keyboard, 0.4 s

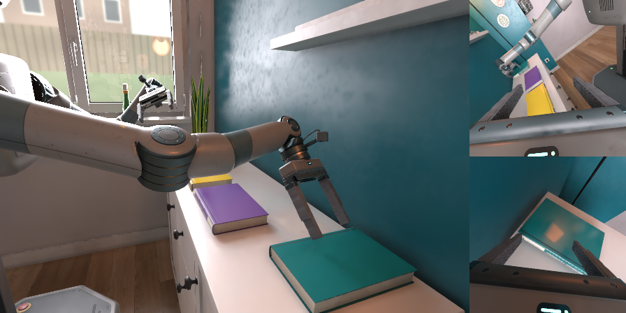R 230 306 502, 37 75 -56, -74 -13 -66, 128. L -334 109 1046, 29 41 -87, -90 41 -11, 128. Camera 361, 0 27 96, 100 -2 0

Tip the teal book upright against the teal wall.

R> a15 r43 s7 i9 e1 l3 x10
